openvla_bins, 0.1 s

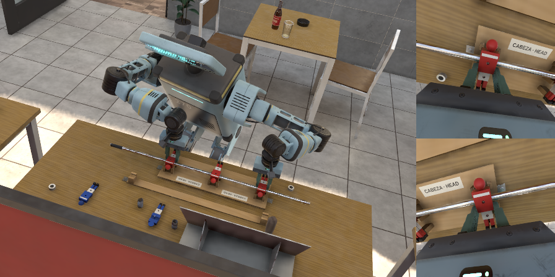R -153 81 1752, -12 77 63, -95 -27 15, 33. L 227 189 1695, -12 77 62, -95 -26 14, 33. Base. Camera 1274, 12 -75 -65

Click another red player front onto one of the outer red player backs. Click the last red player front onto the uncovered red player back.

128 125 125 128 128 128 0 129 126 125 128 128 128 0 128 128 128
